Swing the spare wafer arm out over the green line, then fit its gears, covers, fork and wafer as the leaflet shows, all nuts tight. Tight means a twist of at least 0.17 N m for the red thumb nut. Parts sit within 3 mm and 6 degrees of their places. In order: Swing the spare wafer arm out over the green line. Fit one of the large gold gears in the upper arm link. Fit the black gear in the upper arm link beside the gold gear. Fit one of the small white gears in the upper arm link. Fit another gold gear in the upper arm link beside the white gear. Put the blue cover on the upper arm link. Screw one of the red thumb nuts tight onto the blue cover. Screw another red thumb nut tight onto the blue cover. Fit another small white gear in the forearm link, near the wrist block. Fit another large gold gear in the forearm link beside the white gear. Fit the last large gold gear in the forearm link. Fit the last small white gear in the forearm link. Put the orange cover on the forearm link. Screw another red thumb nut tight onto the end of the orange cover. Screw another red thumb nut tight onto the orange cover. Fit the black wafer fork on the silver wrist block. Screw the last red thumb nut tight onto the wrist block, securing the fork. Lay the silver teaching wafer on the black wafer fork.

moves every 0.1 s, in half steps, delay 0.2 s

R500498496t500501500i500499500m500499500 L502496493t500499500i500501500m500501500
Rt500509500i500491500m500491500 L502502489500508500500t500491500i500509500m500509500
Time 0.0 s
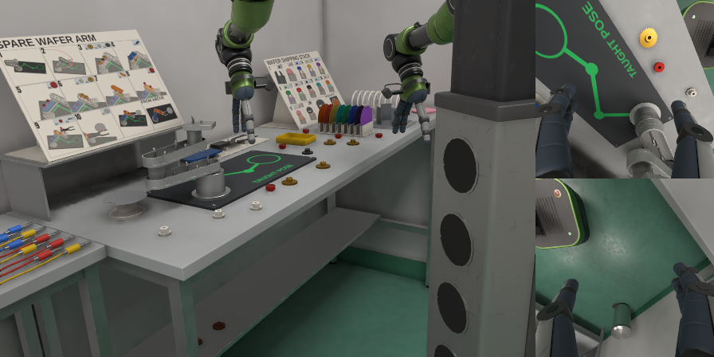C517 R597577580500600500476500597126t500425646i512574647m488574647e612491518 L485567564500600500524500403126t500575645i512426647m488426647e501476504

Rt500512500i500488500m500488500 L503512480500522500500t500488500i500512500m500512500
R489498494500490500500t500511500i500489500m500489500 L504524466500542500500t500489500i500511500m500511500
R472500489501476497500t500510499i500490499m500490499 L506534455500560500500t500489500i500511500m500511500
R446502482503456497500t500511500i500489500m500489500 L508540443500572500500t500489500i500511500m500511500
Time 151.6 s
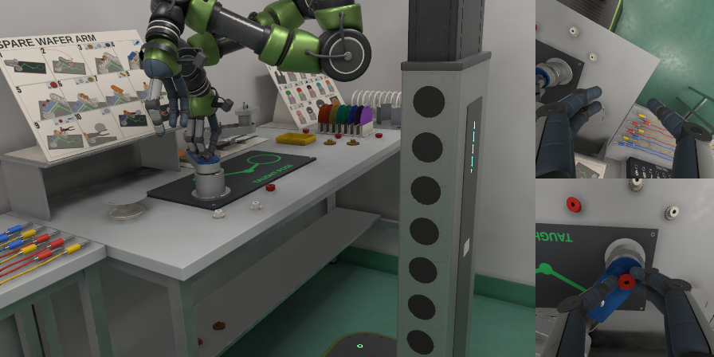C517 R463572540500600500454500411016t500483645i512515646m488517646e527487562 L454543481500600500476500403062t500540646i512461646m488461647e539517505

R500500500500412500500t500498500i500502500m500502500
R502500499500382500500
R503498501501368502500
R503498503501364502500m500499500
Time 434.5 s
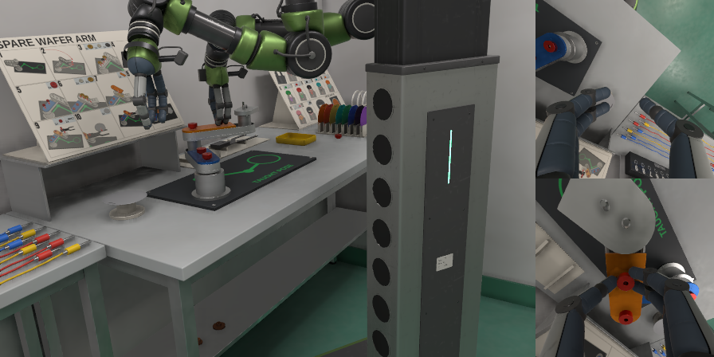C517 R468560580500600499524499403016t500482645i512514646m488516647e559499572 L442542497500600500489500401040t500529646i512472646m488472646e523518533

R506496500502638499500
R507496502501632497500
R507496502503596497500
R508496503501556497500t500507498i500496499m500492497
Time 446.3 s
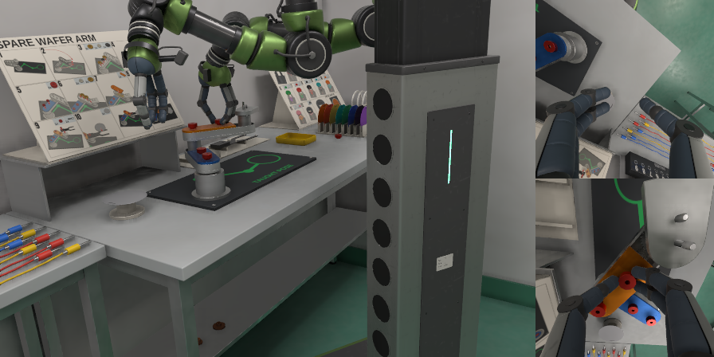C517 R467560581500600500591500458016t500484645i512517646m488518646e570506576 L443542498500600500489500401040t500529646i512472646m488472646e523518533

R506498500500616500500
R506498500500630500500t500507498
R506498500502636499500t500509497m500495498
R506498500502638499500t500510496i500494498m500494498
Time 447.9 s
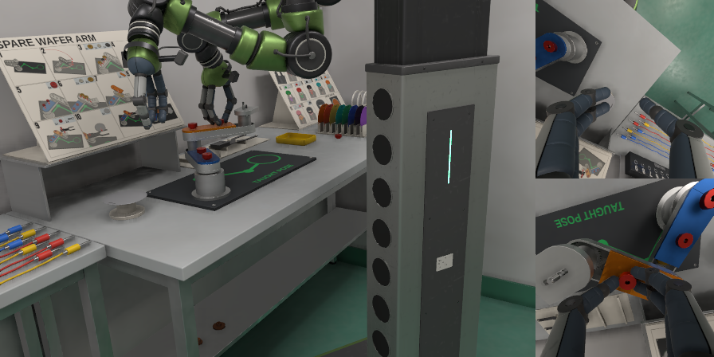C517 R469560581500600500432500427016t500485644i512517647m488518646e540480573 L443542497500600500489500401040t500529646i512472646m488472646e523518533

R498498501498452501500t500499500i500501500m500501500
R498498501498414501500t500498500i500502500m500502500
R500498500498386501500
R502498499501372502500m500501500
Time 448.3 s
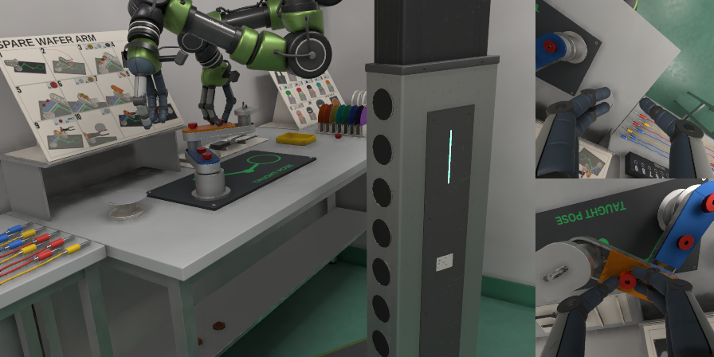C517 R468560581500600500442500419018t500483645i512519647m488519646e543484572 L443542497500600500489500401040t500529646i512472646m488472646e523518533

R504498499503366501500m500499500
R504498499503364503500
R502498499503364503500
R502498499503366503500
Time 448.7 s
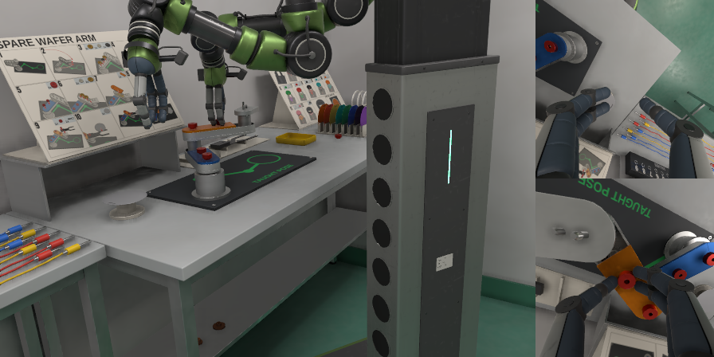C517 R468560581500600498507498400021t500482645i512520647m488520646e556497572 L443542498500600500489500401040t500529646i512472646m488472646e523518533

R502498499503366503500
R502498499501372504500
R500498500501406504500
R501496502501446504500
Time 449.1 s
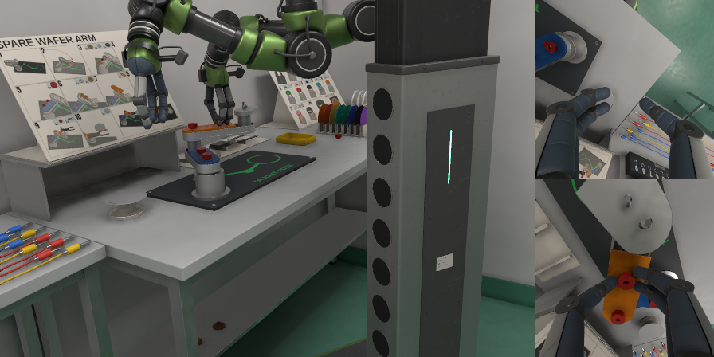C517 R468560580501600499572499431021t500481645i512520647m488519646e567505575 L443542498500600500489500401040t500529646i512472646m488472646e523518533

hold
hold
Rm500499500
Rt500502499
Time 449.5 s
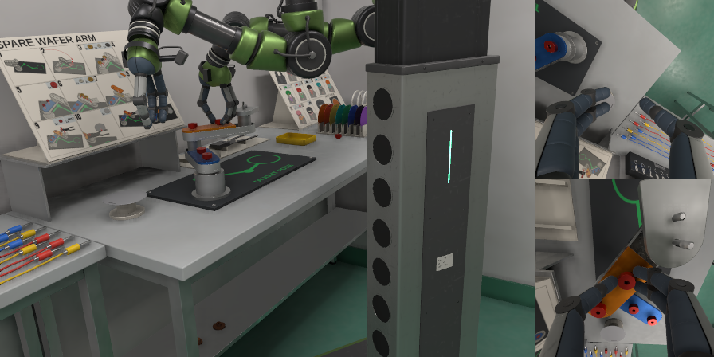C517 R467560581500600500590500457021t500482645i512520647m488520646e570506576 L443542498500600500489500401040t500529646i512472646m488472646e523518533

Rt500499500i500495500m500501500
Rt500498501
Ri500495500
Ri500499500
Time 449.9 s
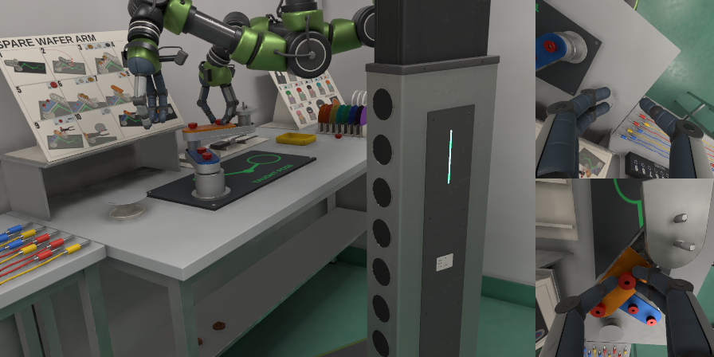C517 R467560581499600500590500457020t500481645i512517647m488520646e570507576 L443542498500600500489500401040t500529646i512472646m488472646e523518533

Rt500503499i500497499m500497500
Rt500508497i500494497m500494498
Rt500510496i500492497m500492498
Rt500505498i500495498m500495498
R501498497500506500500t500505499i500495499m500495499
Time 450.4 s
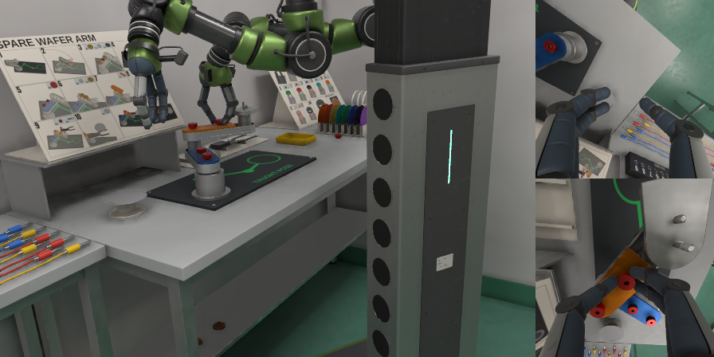C517 R467560581500600500590500457016t500483644i512515646m488519646e570507576 L443542498500600500489500401040t500529646i512472646m488472646e523518533

R504498499500542500500
R506498498499582498500i500494498
R506500498500614500500t500506498i500494498m500494498
R506498498500630500500t500508497i500494498m500493498
R506498498502636499500t500509497i500494498m500493498
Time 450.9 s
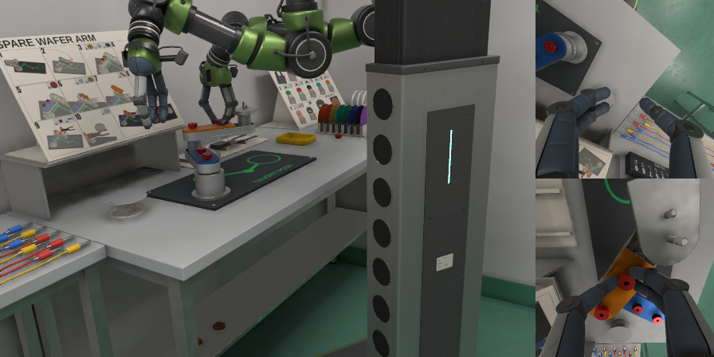C517 R468560581500600499577499436016t500483645i512514646m488518646e566504574 L443542498500600500489500401040t500529646i512472646m488472646e523518533

R506498498502638499500m500493498
R506498498504638499500t500509497
R506498498504638499500
R506498498501638497500
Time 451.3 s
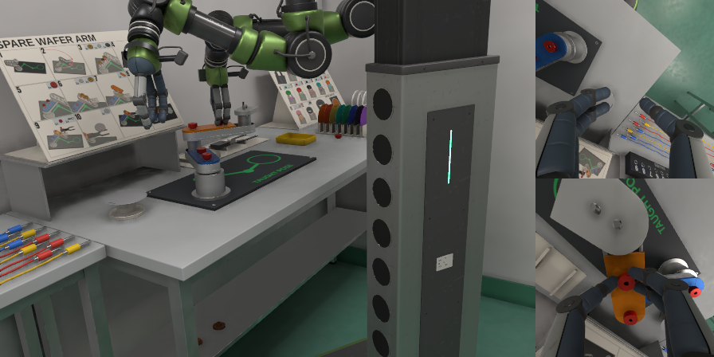C517 R468560581500600498515498401015t500483645i512513646m488518646e555496572 L443542498500600500489500401040t500529646i512472646m488472646e523518533

R506496500501632497500
R506496500501598497500
hold
hold
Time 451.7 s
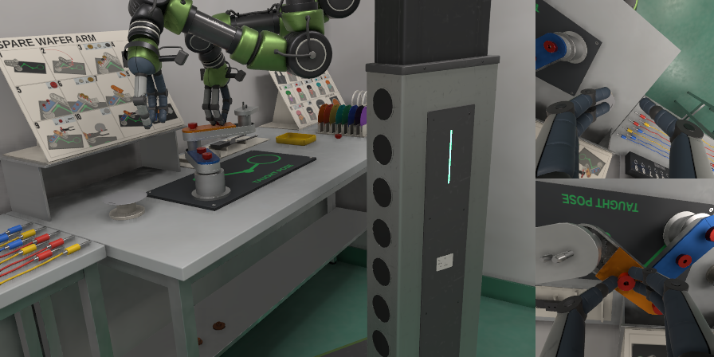C517 R468560580499600499445499417015t500483645i512514646m488518646e542483572 L443542497500600500489500401040t500529646i512472646m488472646e523518533

hold
hold
hold
R503498501500498500500t500506498i500494498m500494498
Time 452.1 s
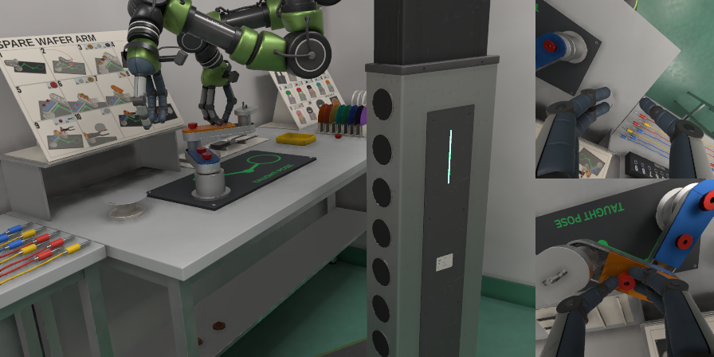C517 R469560580500600500432500427015t500484644i512514646m488518646e540480573 L442542497500600500489500401040t500529646i512472646m488472646e523518533

R499498503500486500500t500502499i500498499m500498499
R499498503498452501500t500499500i500501500m500501500
R499498503498414501500t500498500i500502500m500502500
R499498503501386502500t500498500m500502500
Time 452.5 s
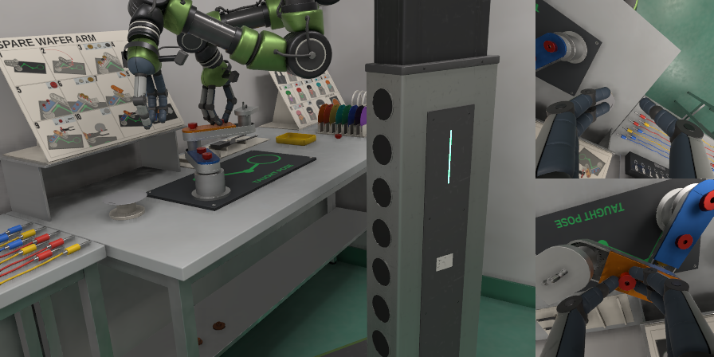C517 R468560580500600500435500424017t500483645i512515647m488519646e541481572 L443542497500600500489500401040t500529646i512472646m488472646e523518533

R501498502501372502500m500501500
R502498499503366501500m500499500
R504498500503364501500
R504498500503364501500i500498499
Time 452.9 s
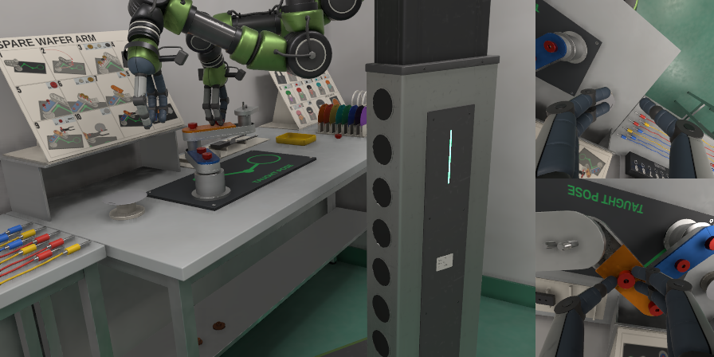C517 R468560581500600498488498401022t500481645i512518647m488521646e553494572 L443542498500600500489500401040t500529646i512472646m488472646e523518533

R504498500503366503500
R502498499501366504500
R502498499501372504500
R500496500501406504500t500501500
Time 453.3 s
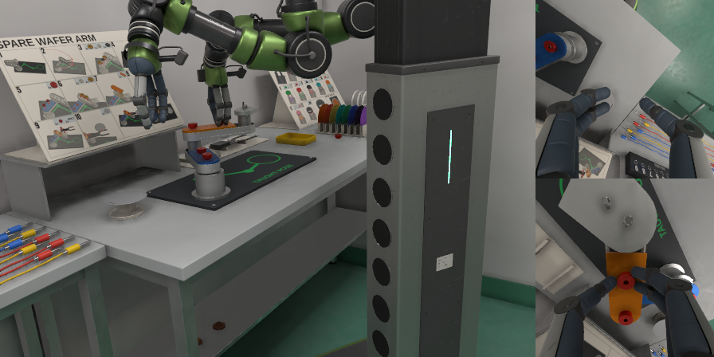C517 R468560580501600499558498419021t500481645i512517646m488519646e565503574 L443542498500600500489500401040t500529646i512472646m488472646e523518533

R500496500501446504500
hold
hold
hold
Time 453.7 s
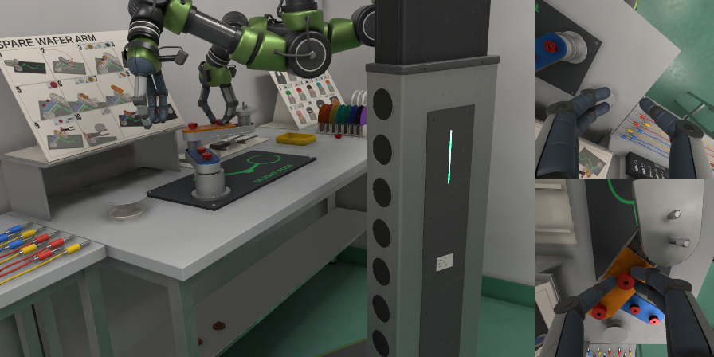C517 R467559580500600500590500456020t500481645i512517646m488519646e570506576 L443542498500600500489500401040t500529646i512472646m488472646e523518533

hold
Rt500503500i500501500m500497500
Rm500496500
Rt500499500m500496500
Rt500501500i500498500m500499500
Rt500505498i500495498m500496498
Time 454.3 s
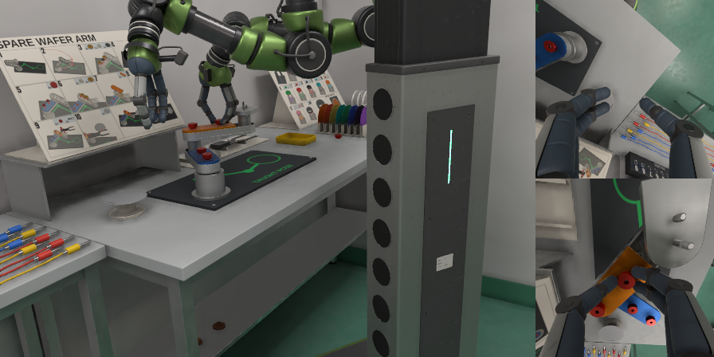C517 R467559580500600500590500457019t500482645i512517646m488518647e570506576 L443542497500600500489500401040t500529646i512472646m488472646e523518533

Rt500507497i500494498m500495498
R503500501500506500500t500506498i500496499m500496499
R504500500500542500500t500506498i500496499m500496499
R506500500500582500500
R506500500500614500500m500495498
R506498498500630500500i500496499m500495498
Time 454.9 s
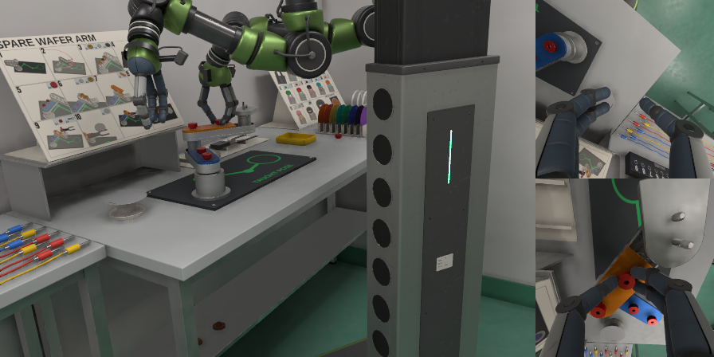C517 R467560581500600499585500448017t500483644i512516646m488517646e568506575 L443542498500600500489500401040t500529646i512472646m488472646e523518533

R506498498502636499500t500508498i500495499m500494498
R506498498502638499500t500509497
R506498498502638499500i500495498m500494498
R506498498502638499500
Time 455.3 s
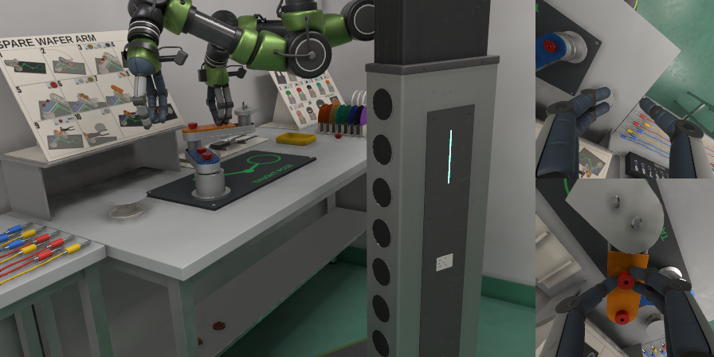C517 R468560580500600498533498406016t500483645i512515646m488517646e558499572 L442542498500600500489500401040t500529646i512472646m488472646e523518533

R506498498501638497500t500509497
R506498500501632497500
R506498500501596497500
R506498500501556497500
